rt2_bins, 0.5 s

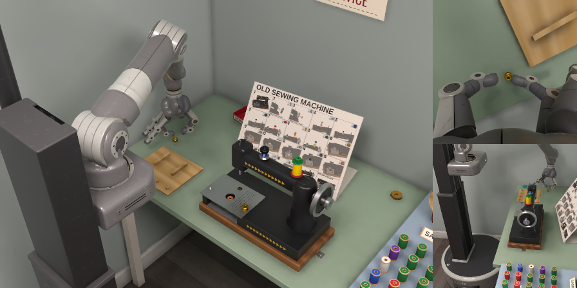R 610 326 44, -4 -5 -100, -85 53 1, 25, tips 0 -25 158, 30 125 157, 0 23 160, -30 122 159. Base. Camera -517 -943 1321, 57 54 -62, 67 -74 -2

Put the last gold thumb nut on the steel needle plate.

0 127 141 121 115 137 132 213 128 128 128 128 128 128 128 128 128 128 128 128 128 128 128
